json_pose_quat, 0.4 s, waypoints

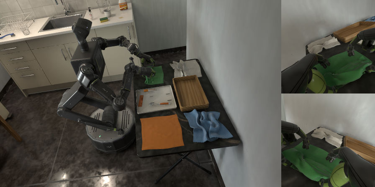R 472 -25 50, 12 36 -92, 99 6 15, 56, tips 15 11 125, 24 82 125, 6 82 126, -10 40 66, -21 39 59. L 473 91 49, 11 -37 -92, -99 6 -15, 62, tips 15 -9 125, 24 -86 125, 6 -86 125, -10 -40 66, -21 -39 59. Base. Camera 547 -1335 1029, -10 74 -66, 99 0 -15
{"right": {"position": [0.472, -0.025, 0.050], "rotation": [0.078, -0.663, -0.722, -0.179], "gripper": 0.056, "thumb": [0.015, 0.011, 0.125], "index": [0.024, 0.082, 0.125], "middle": [0.006, 0.082, 0.126], "ring": [-0.010, 0.040, 0.066], "little": [-0.021, 0.039, 0.059]}, "left": {"position": [0.473, 0.091, 0.049], "rotation": [0.085, 0.662, -0.723, 0.180], "gripper": 0.062, "thumb": [0.015, -0.009, 0.125], "index": [0.024, -0.086, 0.125], "middle": [0.006, -0.086, 0.125], "ring": [-0.010, -0.040, 0.066], "little": [-0.021, -0.039, 0.059]}, "base": [0.000, 0.000, 0.000]}

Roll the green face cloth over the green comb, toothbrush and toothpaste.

{"right": {"position": [0.463, -0.067, 0.070], "rotation": [-0.138, -0.569, -0.777, -0.231], "index": [0.024, 0.083, 0.125], "middle": [0.007, 0.081, 0.125]}, "left": {"position": [0.462, 0.115, 0.068], "rotation": [-0.131, 0.571, -0.776, 0.233], "thumb": [0.015, -0.008, 0.125], "index": [0.024, -0.085, 0.125], "middle": [0.006, -0.086, 0.126], "ring": [-0.010, -0.040, 0.065], "little": [-0.021, -0.039, 0.060]}}
